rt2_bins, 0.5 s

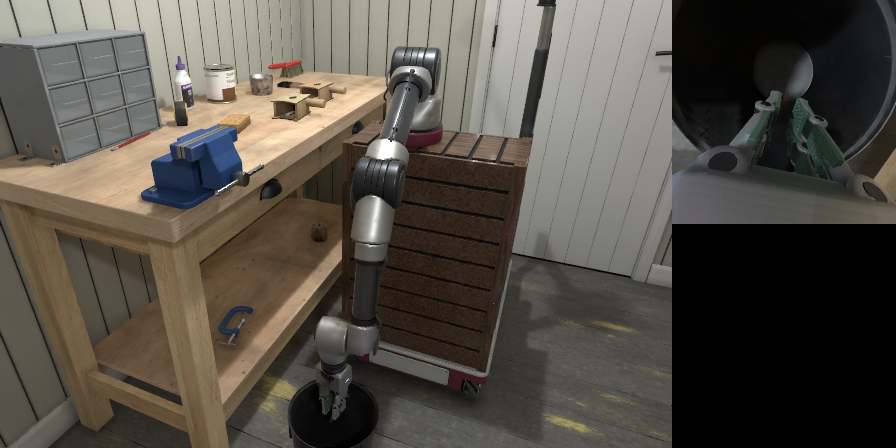R 776 -101 265, 0 0 -100, -17 -98 0, 19. Camera 1577 265 1277, -81 -36 -47, -41 91 0

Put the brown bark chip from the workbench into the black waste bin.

0 128 128 141 128 128 128 105
